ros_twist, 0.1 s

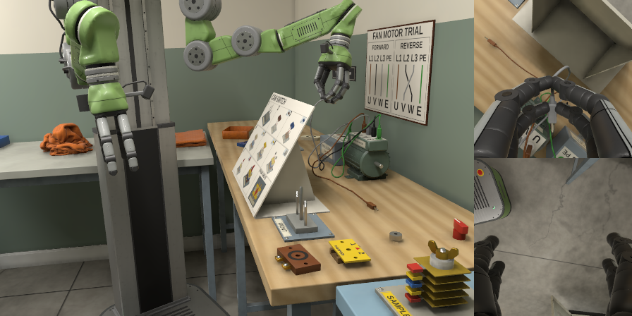R 554 -259 195, 8 6 -99, 98 -20 7, 126, tips 18 -74 147, 18 74 147, -18 74 147, -18 -74 147. L 462 401 257, 6 -34 -94, -97 -25 3, 0, tips 18 3 147, 18 -6 147, -18 -11 146, -18 10 145. Base. Camera 1324 -476 381, -82 52 -24, 55 84 -4

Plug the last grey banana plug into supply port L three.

right_twist: {linear: {x: -0.002, y: 0.003, z: 0.002}, angular: {x: 0.00, y: 0.00, z: 0.00}}
right_gripper: {position: 0.126}
right_thumb: {thumb_x: 0.000, thumb_y: 0.000, thumb_z: 0.000}
right_index: {index_x: 0.000, index_y: 0.000, index_z: 0.000}
right_middle: {middle_x: 0.000, middle_y: 0.000, middle_z: 0.000}
right_ring: {ring_x: 0.000, ring_y: 0.000, ring_z: 0.000}
left_twist: {linear: {x: -0.089, y: 0.122, z: 0.018}, angular: {x: 0.02, y: -0.19, z: 1.00}}
left_gripper: {position: 0.000}
left_thumb: {thumb_x: 0.000, thumb_y: 0.000, thumb_z: 0.000}
left_index: {index_x: 0.000, index_y: 0.000, index_z: 0.000}
left_middle: {middle_x: 0.000, middle_y: 0.000, middle_z: 0.000}
left_ring: {ring_x: 0.000, ring_y: 0.000, ring_z: 0.000}
cmd_vel: {linear: {x: 0.000, y: 0.000}, angular: {z: 0.00}}
